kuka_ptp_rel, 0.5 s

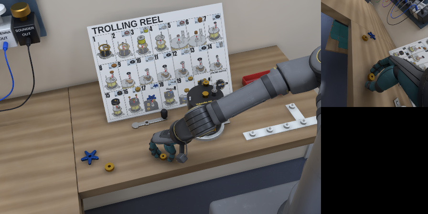R joints 35 75 69 125 -126 41 65, 404 240 833, 0 0 -100, 71 71 0, 27, tips 12 20 104, 20 59 106, 5 59 105. Torso joints 578. Base. Camera -220 350 1658, 70 -13 -70, -23 -97 -6

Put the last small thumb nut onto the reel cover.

PTP_REL {A1 0.05, A2 0.03, A3 -0.03, A4 0.06, A5 -0.09, A6 0.01, A7 0.04}
GRIP(0.0)
SET_thumb({thumb_x 0.1, thumb_y 8.6, thumb_z -0.2})
SET_index({index_x 0.0, index_y -7.9, index_z 0.1})
SET_middle({middle_x 0.0, middle_y -7.7, middle_z 0.0})
